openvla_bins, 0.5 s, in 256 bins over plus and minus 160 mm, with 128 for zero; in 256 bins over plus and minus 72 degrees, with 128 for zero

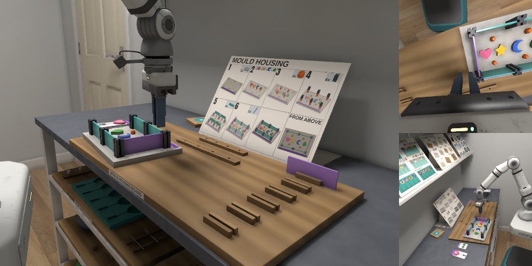R -99 -29 736, -2 96 29, -46 -27 85, 14. Camera 305, 2 -96 -29

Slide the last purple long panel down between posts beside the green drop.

230 138 98 127 176 142 49
